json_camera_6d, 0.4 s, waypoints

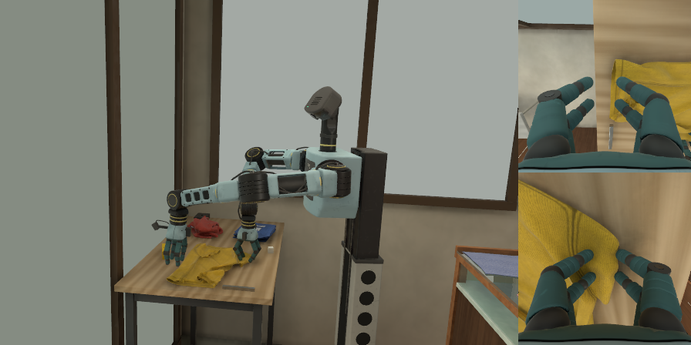R -53 363 1711, -5 99 16, 95 9 -30, 29, tips 19 -22 131, 19 23 131, -19 22 131, -19 -21 130. L -298 308 1419, -11 98 17, 10 -16 98, 30, tips 19 23 131, 19 -23 131, -19 -24 131, -19 23 131. Base. Camera 1450, 4 -99 -16
{"right": {"position": [-0.053, 0.363, 1.711], "rotation": [0.310, -0.136, 0.941, 0.950, 0.095, -0.299], "gripper": 0.029, "thumb": [0.019, -0.022, 0.131], "index": [0.019, 0.023, 0.131], "middle": [-0.019, 0.022, 0.131], "ring": [-0.019, -0.021, 0.130]}, "left": {"position": [-0.298, 0.308, 1.419], "rotation": [-0.989, -0.125, 0.081, 0.101, -0.156, 0.983], "gripper": 0.030, "thumb": [0.019, 0.023, 0.131], "index": [0.019, -0.023, 0.131], "middle": [-0.019, -0.024, 0.131], "ring": [-0.019, 0.023, 0.131]}, "base": [0.000, 0.000, 0.000]}

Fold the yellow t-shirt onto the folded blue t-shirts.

{"right": {"position": [-0.053, 0.365, 1.713], "rotation": [0.309, -0.140, 0.941, 0.950, 0.088, -0.300], "gripper": 0.019, "thumb": [0.019, -0.017, 0.131], "index": [0.019, 0.018, 0.131], "middle": [-0.019, 0.018, 0.131], "ring": [-0.019, -0.019, 0.131]}, "left": {"position": [-0.299, 0.308, 1.419], "rotation": [-0.989, -0.125, 0.081, 0.101, -0.157, 0.982], "gripper": 0.030, "thumb": [0.019, 0.023, 0.131], "index": [0.019, -0.024, 0.131], "middle": [-0.019, -0.024, 0.131], "ring": [-0.019, 0.023, 0.131]}, "base": [0.000, 0.000, 0.000]}
